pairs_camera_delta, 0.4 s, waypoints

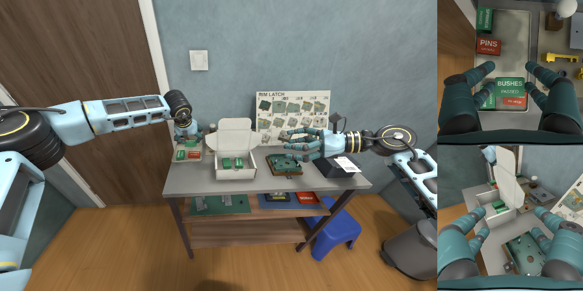R 236 -6 478, -84 2 54, 44 -55 71, 69, tips 19 -43 131, 19 42 131, -19 43 131, -19 -42 131. L -123 -34 633, -1 38 93, 100 -8 4, 43, tips 19 29 131, 19 -29 131, -19 -31 131, -19 31 132. Base. Camera 429, 0 -79 -61

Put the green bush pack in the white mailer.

R: position x=+0 y=+0 z=+0 rotation rx=+0.0 ry=+0.1 rz=+0.0 grip=+1 thumb thumb_x=+0 thumb_y=+0 thumb_z=+0 index index_x=+0 index_y=+0 index_z=+0 middle middle_x=+0 middle_y=+0 middle_z=+0 ring ring_x=+0 ring_y=+0 ring_z=+0 | L: position x=+8 y=+36 z=-96 rotation rx=-3.3 ry=+0.3 rz=+1.2 grip=+1 thumb thumb_x=+0 thumb_y=+0 thumb_z=+0 index index_x=+0 index_y=+0 index_z=+0 middle middle_x=+0 middle_y=+5 middle_z=-1 ring ring_x=+0 ring_y=-5 ring_z=-1
